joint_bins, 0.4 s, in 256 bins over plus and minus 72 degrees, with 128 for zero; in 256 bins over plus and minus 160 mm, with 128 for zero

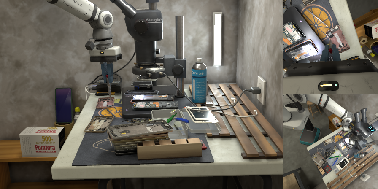R joints -90 64 55 -3 58 160, 67 729 105, 4 5 -100, -93 -36 -5, 10. Torso joints 508. Camera 1230 -196 450, -70 66 -27, 69 72 -4

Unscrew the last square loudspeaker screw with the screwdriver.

128 129 128 128 127 68 1 128
